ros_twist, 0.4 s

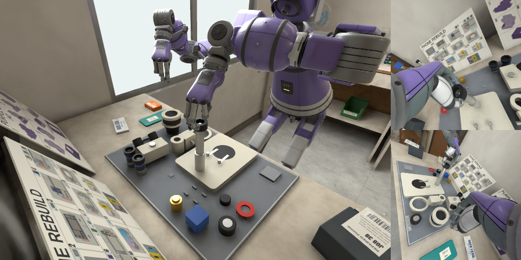R 446 -310 217, 0 0 -100, 76 65 0, 4, tips 15 37 125, 24 56 125, 6 57 125, -10 40 66. L 572 -1 206, -2 1 -100, -97 -25 2, 35, tips 15 -21 124, 24 -70 125, 6 -71 125, -10 -42 56. Base. Camera 932 361 514, -58 -60 -55, -72 69 -1

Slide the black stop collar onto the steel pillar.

right_twist: {linear: {x: 0.000, y: 0.000, z: 0.000}, angular: {x: 0.00, y: 0.00, z: 0.00}}
right_gripper: {position: 0.004}
right_thumb: {thumb_x: 0.000, thumb_y: 0.000, thumb_z: 0.000}
right_index: {index_x: 0.000, index_y: 0.000, index_z: 0.000}
right_middle: {middle_x: 0.000, middle_y: 0.000, middle_z: 0.000}
right_ring: {ring_x: 0.000, ring_y: 0.000, ring_z: 0.000}
left_twist: {linear: {x: 0.001, y: 0.001, z: -0.089}, angular: {x: 0.00, y: 0.00, z: 0.00}}
left_gripper: {position: 0.019}
left_thumb: {thumb_x: 0.002, thumb_y: -0.002, thumb_z: -0.001}
left_index: {index_x: 0.000, index_y: 0.000, index_z: 0.000}
left_middle: {middle_x: -0.002, middle_y: 0.003, middle_z: -0.002}
left_ring: {ring_x: 0.000, ring_y: -0.002, ring_z: 0.000}
cmd_vel: {linear: {x: 0.000, y: 0.000}, angular: {z: 0.000}}
